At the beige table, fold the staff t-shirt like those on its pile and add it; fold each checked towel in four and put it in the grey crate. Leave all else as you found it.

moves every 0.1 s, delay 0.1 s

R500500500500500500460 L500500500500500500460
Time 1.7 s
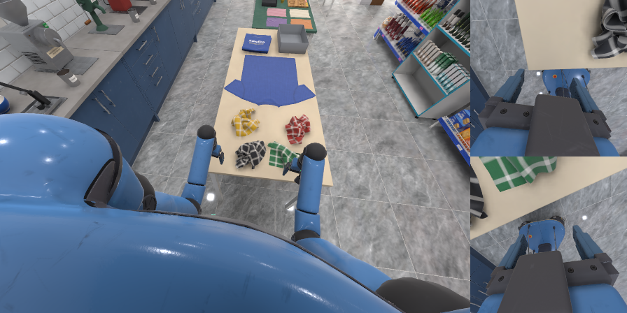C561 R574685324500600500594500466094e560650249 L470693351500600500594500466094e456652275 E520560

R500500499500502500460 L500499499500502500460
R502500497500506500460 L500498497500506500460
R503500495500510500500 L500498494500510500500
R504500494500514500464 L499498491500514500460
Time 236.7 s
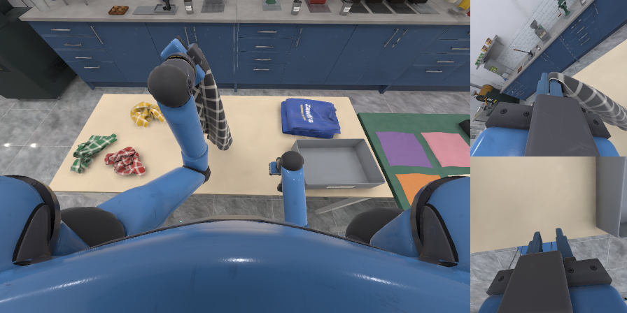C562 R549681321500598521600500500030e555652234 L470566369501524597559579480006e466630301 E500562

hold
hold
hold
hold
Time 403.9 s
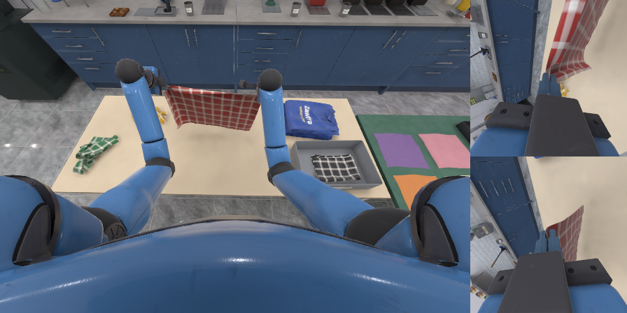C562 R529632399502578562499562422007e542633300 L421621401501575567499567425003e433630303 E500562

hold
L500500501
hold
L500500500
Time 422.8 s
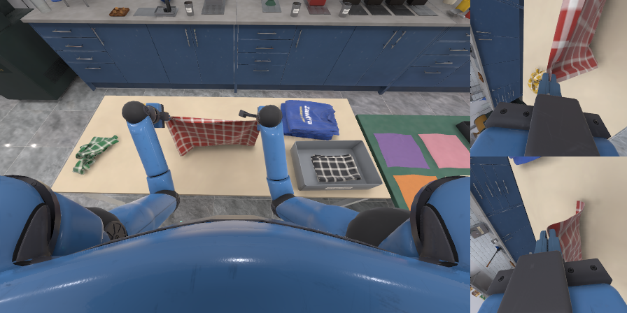C563 R529646370502578562499562422006e546648272 L420645372501579561499561421003e437647275 E500562

R499526452496500500500 L499523452495500500500
R499529454494500501500 L499526454493500500500
R499531456492500501500 L499529456492500500500
R499532458490500500500 L500532457491500500500
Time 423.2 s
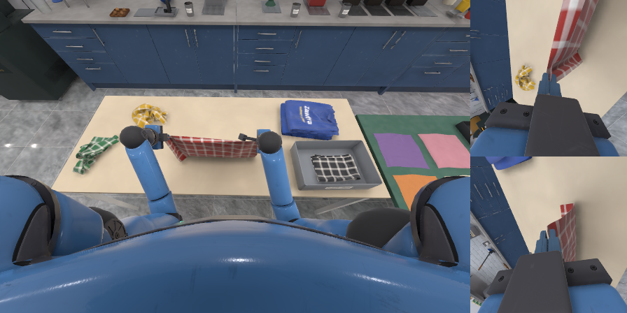C562 R529658350501582557499557418006e552652253 L420655352501582557499557418003e442652257 E500562

R500533459489500500500 L499533458490500501500
R500534459488500500500 L499534459488500501500
R499534459487500500500 L499535459486500500500
R499534459485500501500 L500535460485500500500
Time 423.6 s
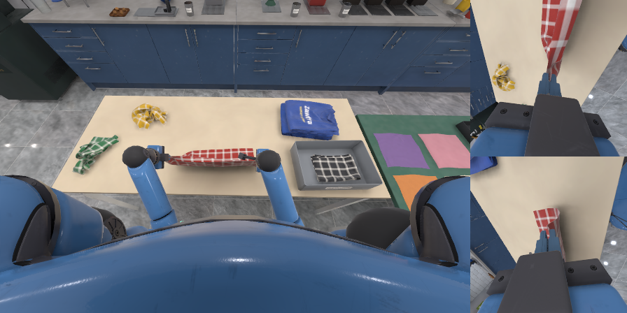C562 R529673331501590543499543410006e557653238 L419670333500590543499543410003e448653242 E500562

R499534461484500501500 L500535461484500500500
R499533463484500500500 L499535463484500500500
R499528467486500500500 L499531467487500501500
R500521472490500501500 L499525472490500501500
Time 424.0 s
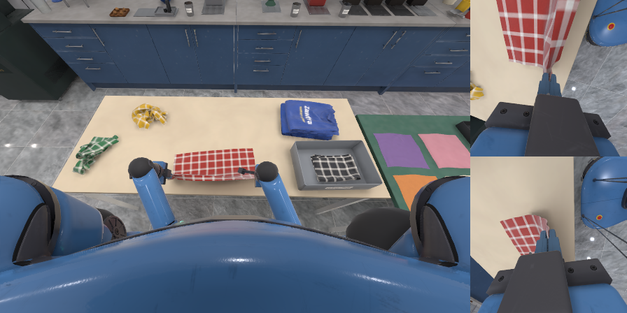C562 R528688313501598522498522402006e561652231 L419685315501598521499521402003e452652234 E500562

R500515480493500501500 L500517480492500500500
R500509487495500500500 L500511487495500500500
R500504494 L500506494
R500501498499500500500 L500502498499500500500
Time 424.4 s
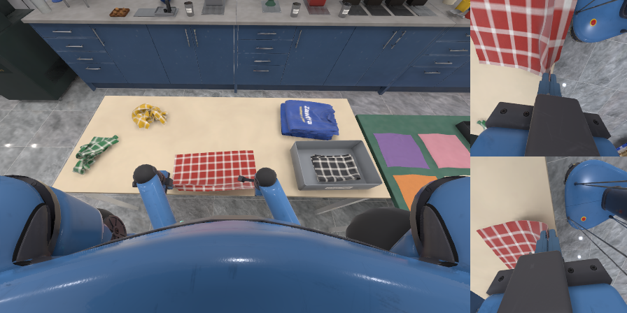C562 R528695304500600510498510400006e563651228 L419694306500600510498510400003e454651230 E500562

hold
hold
hold
hold
R499496506501499500500 L499499504500499500500
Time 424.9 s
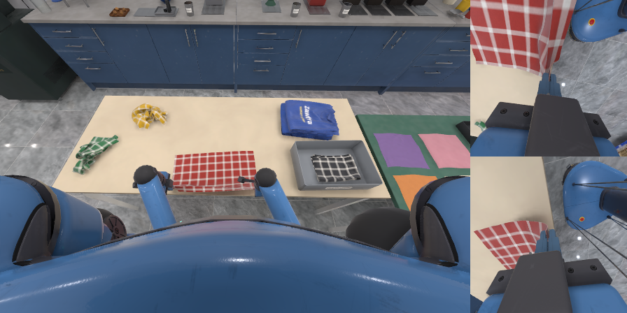C562 R528696303500600509498509400005e563651227 L419695305500600509498509400003e454651230 E500562

R498492512503499500500 L499499509500498500500
R497488519504498500500 L498499514500498500500
R497485524504497499500 L497498517500498500500
R497487526503498499500 L498498519499498500500
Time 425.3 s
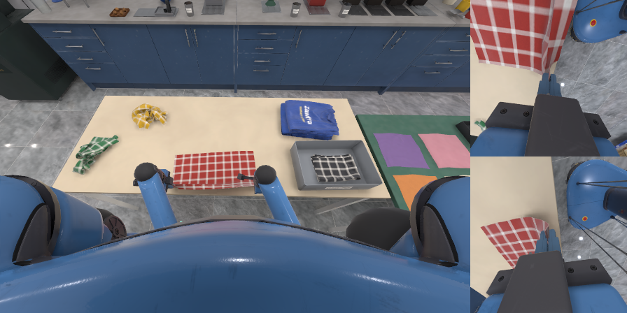C562 R527692308500599512500512401005e561651230 L418694309500600509501509400003e452652233 E500562

R497491527501498500500 L498498520499498500500
R498493528500498500500 L499497520499498500500
R498494528 L499497519498498500500
R498496528499498499500 L498499519497498500500
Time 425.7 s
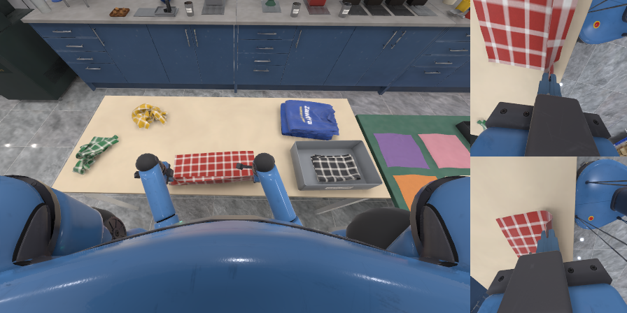C562 R526688320500599515504515401002e556653241 L418693317500600507504507400003e448653241 E500562

R498498528498498500500 L498500519497498500500
R497502527497498500500 L498502518496498500500
R498506526497498500500 L498505518494499500500
R498507526497499500500 L498506519494499500500
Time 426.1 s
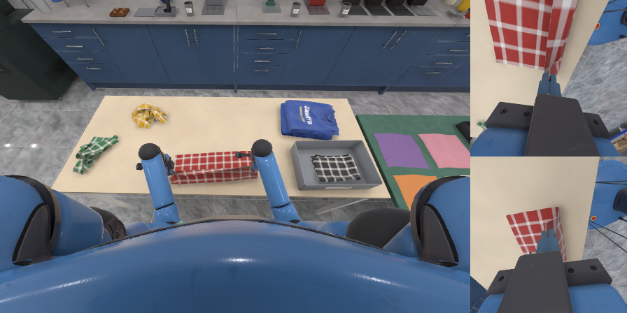C562 R525687333500599511506511401002e551652254 L417694326500600502507502400003e444653251 E500562

R497508526496499500500 L498506518494498500500
R497510526496499500500 L498507517493498500500
R498512525496499500500 L498509517493499500500
R498515523497499500500 L498511517493499500500
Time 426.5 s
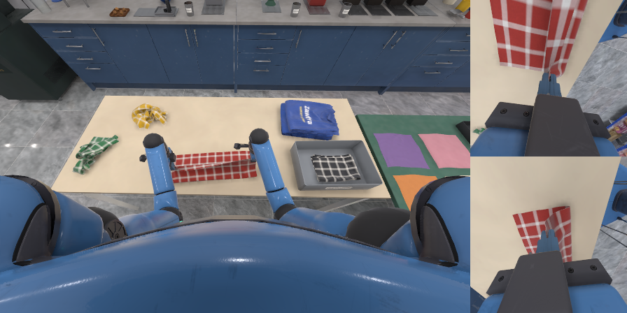C562 R524691344500600505508505400002e547650267 L416697334500600491509491401003e440651264 E500562

R498517521497500500500 L498512516493499500500
R498517521496500500500 L498512516494499500500
R498517521496500500500 L499512515494499501500
R498519519497500500500 L499514514493500501500
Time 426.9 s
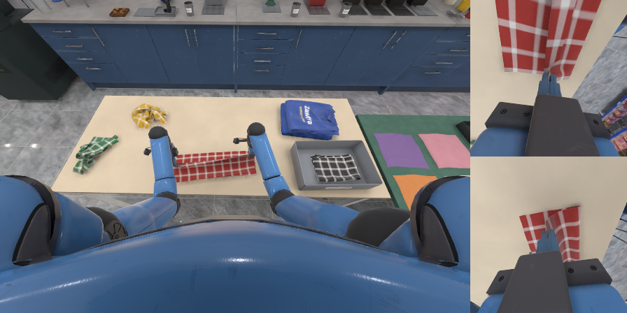C562 R523699354500600499509499400002e545646278 L415702341500598481510481402003e437647276 E500562

R499521517498500500500 L498516514494500500500
R499522516499500501500 L498517513495500500500
R499522515499500501500 L499517512495500500500
R499518512499500500500 L499514509496500500500
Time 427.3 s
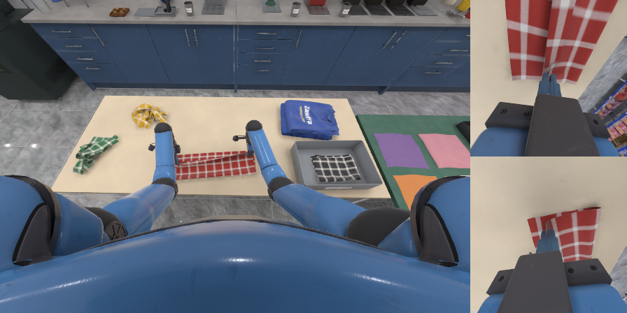C562 R522709362500600495509495401002e543640289 L414710347500596471511471405003e435641288 E500562

R499513508 L499509506497500500500
R500506504500500500500 L500504503
hold
R500499499
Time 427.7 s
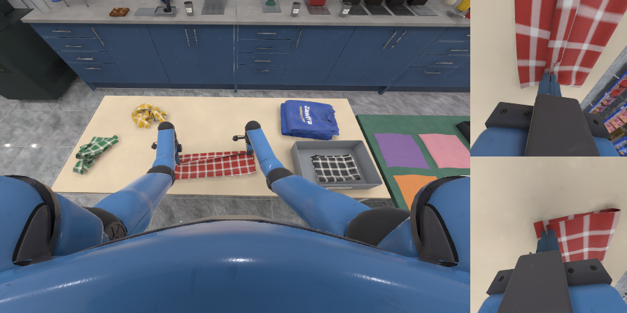C563 R522715366500600493509493401002e541636295 L414714350500594466511466407003e433635296 E500562

hold
L500500500
hold
hold
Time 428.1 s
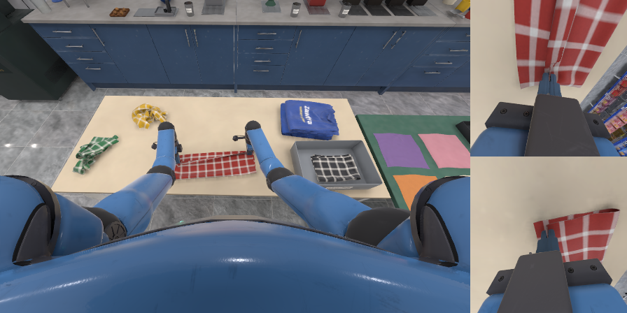C562 R522715366500600494509494401002e541636295 L414714351500594466511466407003e433635297 E500562

hold
hold
R500499500500500500538 L500499501500500500540
R500499501501500500500 L500498503501500500540
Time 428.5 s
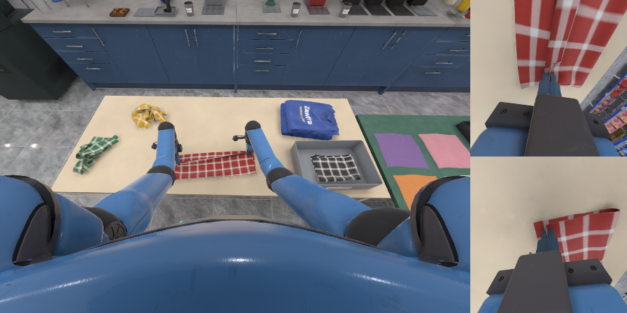C562 R522715366500600493509493401002e541636295 L414714351500594466511466407003e433635297 E500562

L500498503502500500540
R500499500501500500500 L500498503502500500540
R500498500502500500500 L499497503501500500529
L499497503501500500500
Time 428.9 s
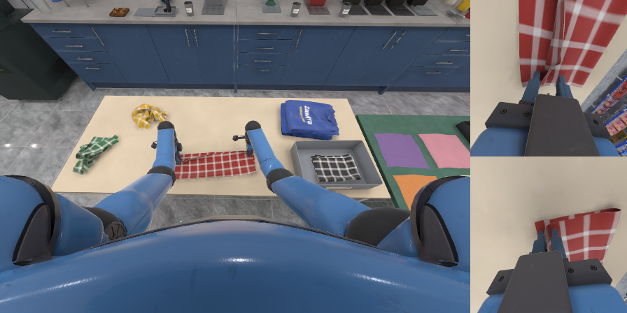C562 R522714367500600495509495400022e541637294 L414713352500595468511468406042e433635296 E500562

hold
R500500501
hold
R500499500
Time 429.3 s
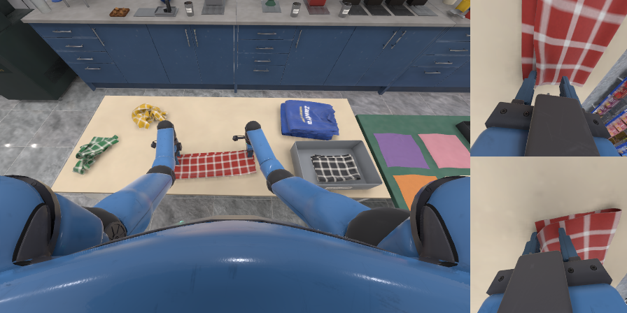C562 R522714367500600496509496400040e542637294 L414713353500595469511469406050e433635296 E500562

hold
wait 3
R500500500
L500499499
hold
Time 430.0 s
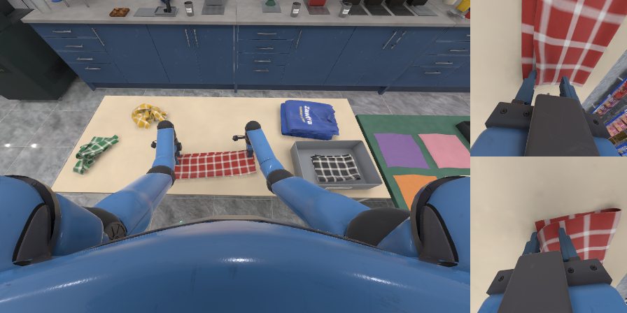C562 R522714367500600496509496400040e542637294 L414713353500595469511469406050e433635296 E500562

hold
hold
R500497506503500500500 L500497508505500500500
R499494513505500500500 L500494516510500500500
R499493515506500500500 L499493517511500500500
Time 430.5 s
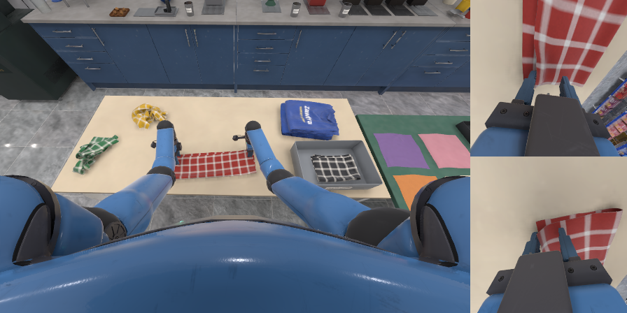C562 R522714368500600498509498400040e542637294 L414712354500596472511472405050e433636295 E500562

R499493514506500500500 L499493516510500500500
R499496508 L500495510507500500500
R500498503
hold
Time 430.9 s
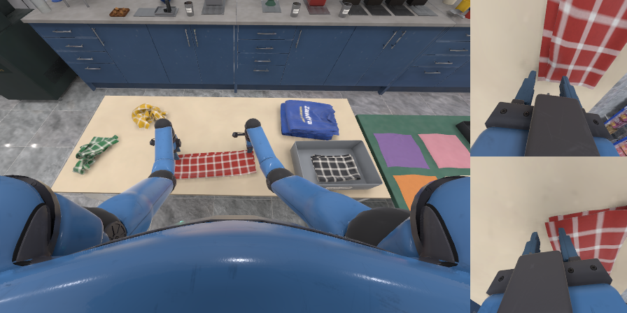C562 R521711374500600505509505400040e541636295 L414709360500599486511486402050e434638293 E500562

hold
R497491501501496499515 L498491503503500500490
R493481501502492499500 L495481508506500500500
R488473501502488499500 L492472510509499500500
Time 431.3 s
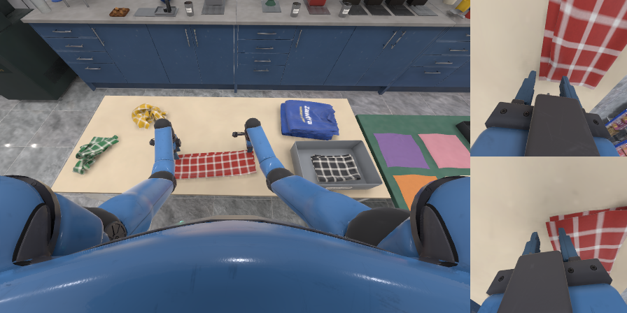C563 R521710374500600506511506401040e541637294 L413708361500599488511488401050e434639291 E500562

R485471499502485499500 L490469510510498500500
R482479495501484499500 L488476505508495500500
R482491490500484499500 L487485499506492500500
R481495489500484499500 L486489497504491501500
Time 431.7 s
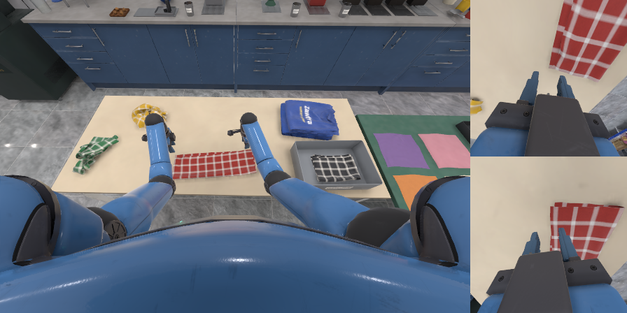C562 R515699373500600509532508406040e539638292 L409696365500600502515502401040e433641288 E500562

R481496488499483499500 L486489496503492501500
R481496488499483499500 L486489496504492501500
R482495489500484499500 L486489496504491501500
R482495488500484498500 L487488497504491500500
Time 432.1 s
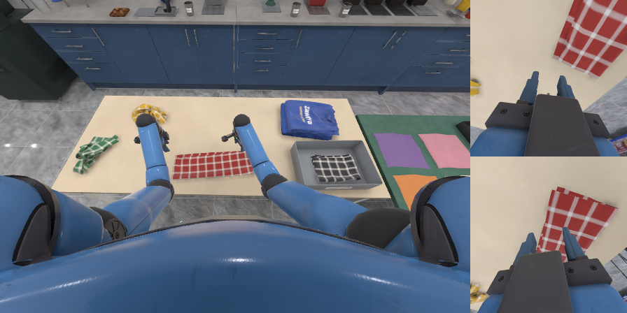C562 R506697368500600508555507417055e536639289 L403691363498600508528508404040e432642284 E500562

R481495488499483498500 L486489496504492500500
R481495488499483499500 L486489496504492501500
R481496488499484499500 L486489497504491501500
R482497489499484499500 L486489497503491501500
